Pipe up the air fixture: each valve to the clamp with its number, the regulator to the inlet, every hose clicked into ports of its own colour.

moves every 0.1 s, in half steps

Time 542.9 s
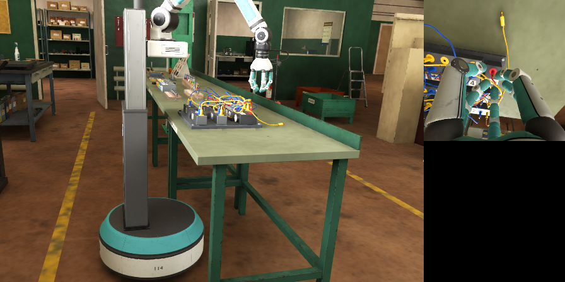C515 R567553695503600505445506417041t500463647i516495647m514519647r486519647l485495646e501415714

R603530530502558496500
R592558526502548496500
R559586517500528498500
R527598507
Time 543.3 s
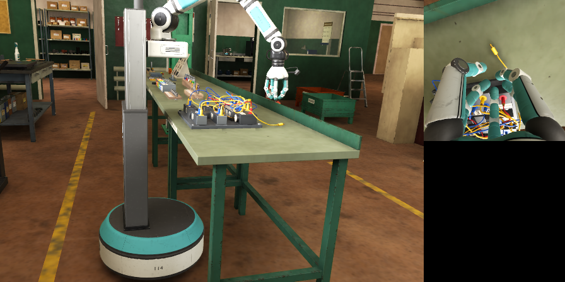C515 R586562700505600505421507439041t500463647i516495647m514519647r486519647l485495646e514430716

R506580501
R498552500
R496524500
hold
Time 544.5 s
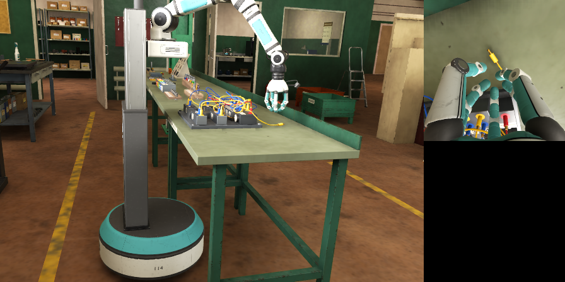C515 R588578700506600504420507440041t500463647i516495647m514519647r486519647l485495646e519439715

hold
R504520498500502498500
R510544499500504498500
R514560500500504500500
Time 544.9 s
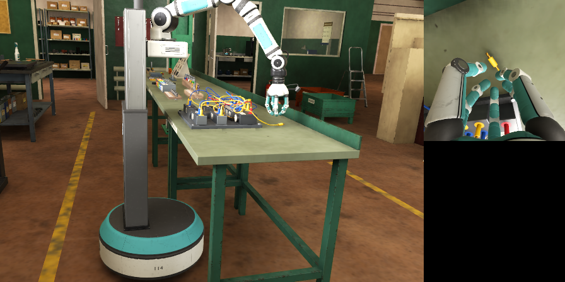C515 R590585700507600504419508442041t500463647i516495647m514519647r486519647l485495646e520443715

R514564500500504500500
R508552499
R502532498
R498518500
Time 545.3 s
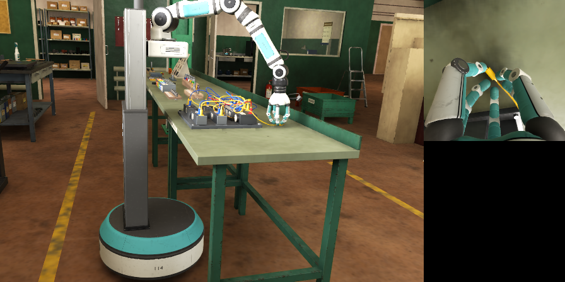C515 R592595700506600504418508443041t500463647i516495647m514519647r486519647l485495646e524454714

R496516502
R498508500
R498504500t500501499
Rt500502499r499502499
Rt500502499m500501500r499503500
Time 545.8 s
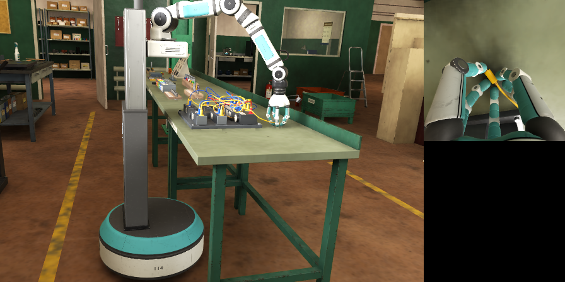C515 R592596700507600504418508443040t500464646i516495647m514519647r486519646l485495646e524456714

Rt500502500m501502500
Rr500501500
Rt500501501m502502500r500501501
Rt500499501m503502501r500500501
Rt500498501i497501500r500498501l503502500
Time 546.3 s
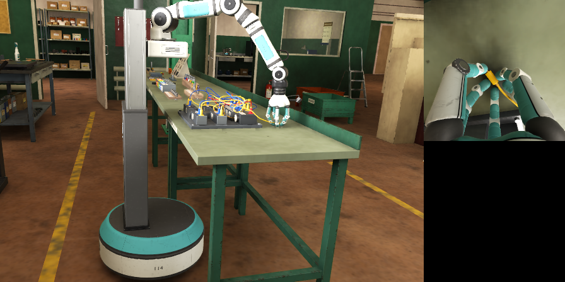C515 R592596700507600504418508443041t500465646i516495647m515521646r486520646l485495646e524456714

Rt500496501i496501500m502500502
Rt500496501m500498501r499498501l504502500
Rt500496500i495501498m498497500l505502498
Ri493502497r498500500l506502497
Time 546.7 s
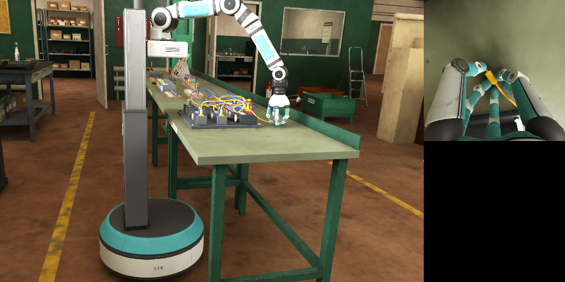C515 R592596700507600504418508443041t500462647i514496647m515519647r486518647l487496647e524456714

Rt500500499m498498500r498502500l507501497
Rt500502500i494501497m498500500r498503500
hold
Rt500502500m502503500r500502501
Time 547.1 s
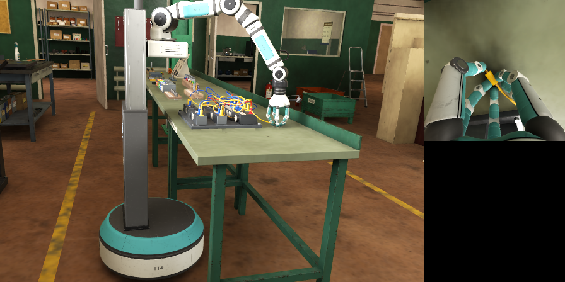C515 R592597700507600504418508443040t500462647i513497647m513518646r485519646l488497647e524456714

R496500502t500502500r500503501
Rt500503499r501503501
Rt500505498m502502500
Rt500505498
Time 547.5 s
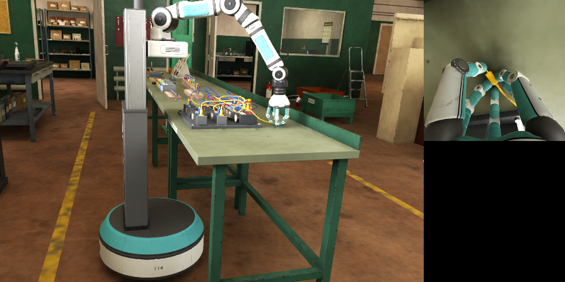C515 R592597700507600504418508443040t500464646i513497647m514520646r487520646l488497647e524456714

R498496500m501501501r499502502
R498480500497502506500t500501500m500500501
R498466500495502509500t500498501r497500502
R500460502493500507500t500496502m499499500r499498500
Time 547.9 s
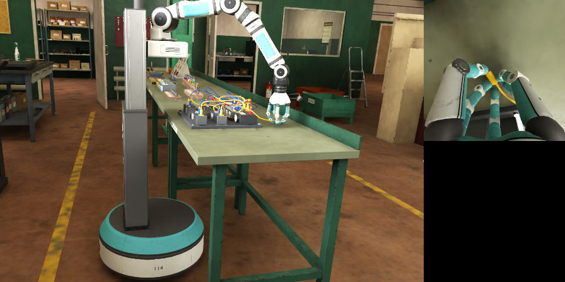C515 R592593700503600502417504444041t500467645i513497647m515521647r485522648l488497647e524454715

R498466502495500506500r500498499
R498480502498500504500
hold
hold
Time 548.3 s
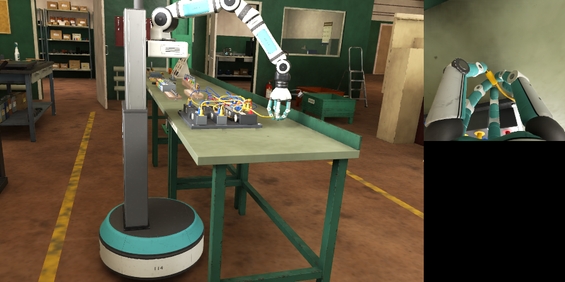C515 R592589700500600500418500443041t500464647i513497647m515520647r485520647l488497647e524451716

hold
Rt500514500m495493500r505493500
Rt500511503
Rt500511503m495493500r505493500
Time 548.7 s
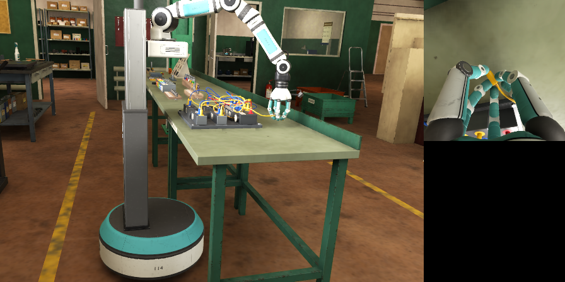C515 R592589700500600500418500443030t500471648i513497647m512516647r488516648l488498647e524451716

Rt500512501m495493499r505493499
Rt500512500m495493499r505493499
Rt500513499m495494499r505494499
Rt500515497m495493499
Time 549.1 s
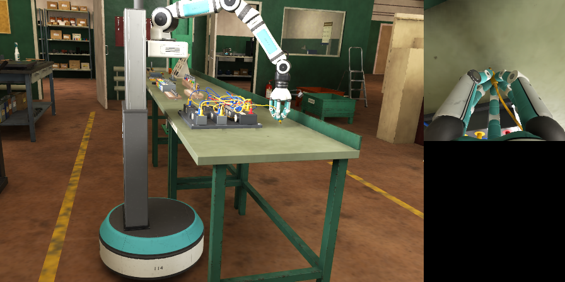C515 R592589700500600500418500443015t500481651i513497647m508511648r492511648l488497647e524451716

hold
Rt500510492m496494497r504494497
Rt500503495m494491494r506491495
Rt500499496m492488491r508488493
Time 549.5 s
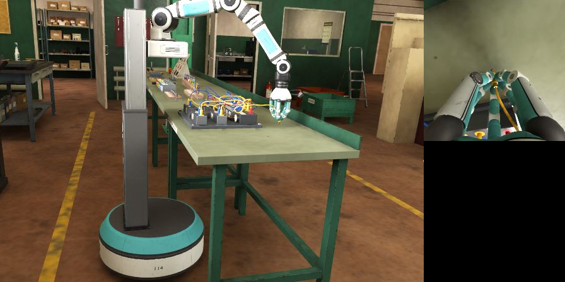C515 R592589700500600500418500443010t500486650i513497647m507510649r493510648l488497647e524451716

Rt500506492m491487490r508488492
Rt500513490m489486489r509488492
Rt500519489i495504497r510488492l506504497
hold
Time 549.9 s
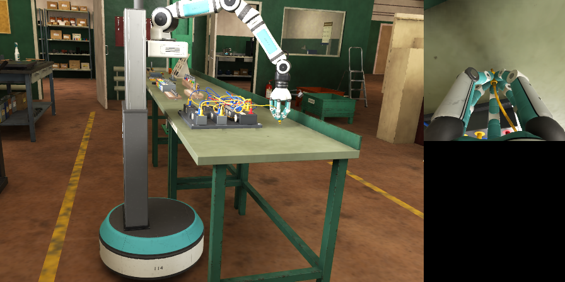C515 R592589700500600500418500443007t500485646i513495647m506507647r494507648l488495647e524451716

Rt500508501m498499499r502499498
Rt500513499m496497498r503498497
R498484500t500515498i495502497m495495497r503497496l507502497
R498460500t500518495i494501497m492491495r505493494
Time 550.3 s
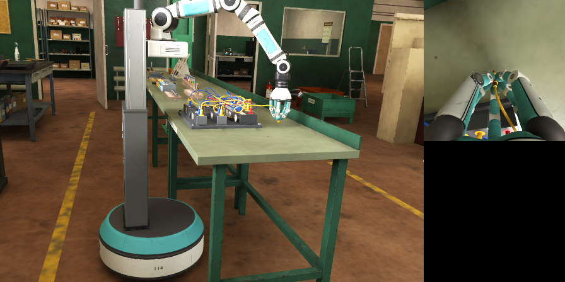C515 R592588700500600500418500443009t500489650i513497647m507511649r493511648l488497647e523451716

R498428500t500517492m491486492r506489492l507500497
R496402502t500515488i495500498m490482489r508484490
R491386505500504500500t500499496i495499498m491481488r508482490l507499497
R483382510500508502500t500490498r507483491
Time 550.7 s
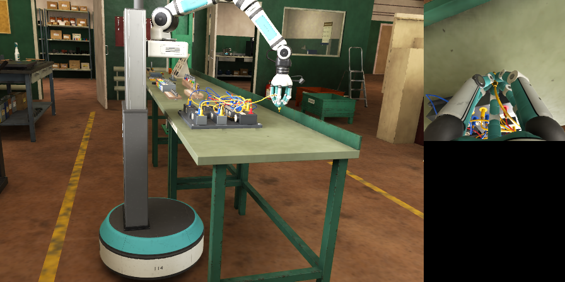C515 R591568700501600500417501444008t500488649i512496646m506510649r493509648l489496648e518436718

R465394524500512502500
R441412542500514500500t500508496i495503497m491487490r504500499l507504496
R419440555500514500500t500518494i494505497m492491493r506503501l508507496
R407468562502516502500t500522493i493504496r507507501l509507495
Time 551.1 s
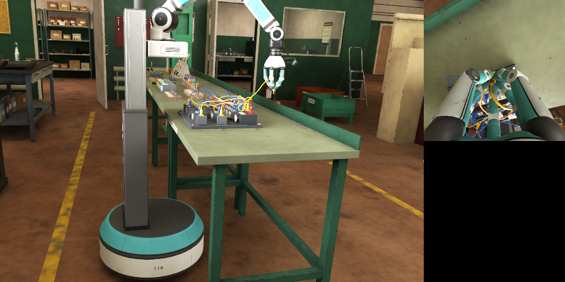C515 R579550708501600500412501453006t500483649i513495647m505506647r494506647l488493648e506417723

R400488565502516502500t500524491i493502497r508506500l510504495
R400496567500514502500t500527486i493499497m492487491r509502497l509501495
R398502567500514502500t500527483i494498497m491484489r503497497l508498496
R400508567500514500500
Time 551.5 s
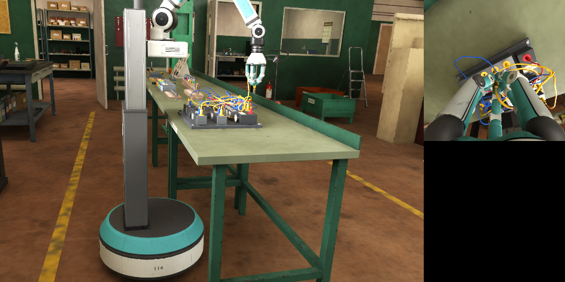C515 R558548723500600500407500463010t500491648i512497646m508512650r496515649l489497647e495406730

R411528558502510500500t500498498r499491497
R426558546502506500500t500496497r500484494
R452572531500504502500t500492497r501483493
R476564515500502502500t500500493i495502497m491486490r502488494l508503495
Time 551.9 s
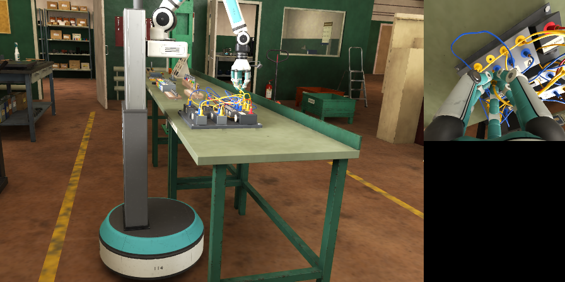C515 R542559734500600499405500469008t500484648i511492646m506507647r493507648l489491648e496406735

R489550505t500507493m492489492l508506495
R494538499t500514494i494504496
R496522498t500515499r505494496l508508495
R498508498
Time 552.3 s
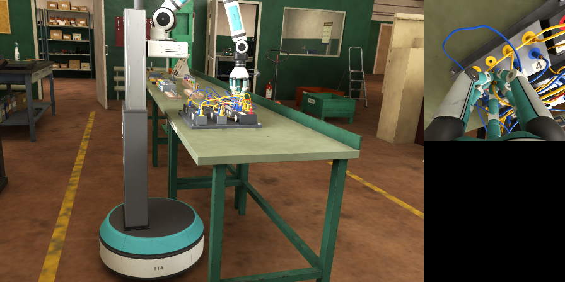C515 R541568735500600500405500469007t500486645i511492646m505508648r492507648l489492647e502411735

Rm493487491r506492495
Ri493500497m492485490r506490494l509504495
Ri494501496
hold
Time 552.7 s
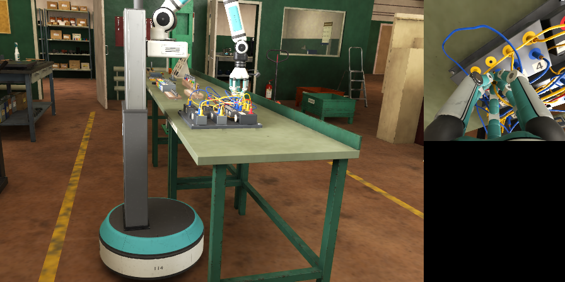C515 R541568735500600500405500469008t500488648i511494646m506510648r492509649l489494647e502411735

Rl508503495
Ri494501497l508503496
hold
R514502498
R538506498
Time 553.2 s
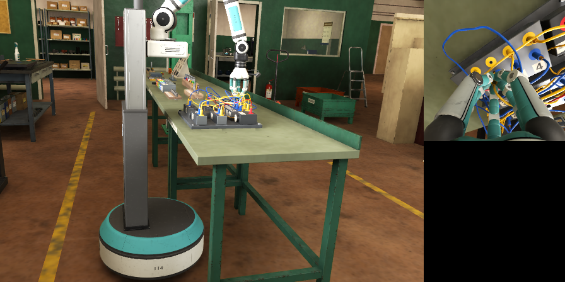C515 R542568734500600500405500469008t500488648i512495646m506510648r492509649l489494648e503412735

R538512500
R516516502
R496514500
R490512499
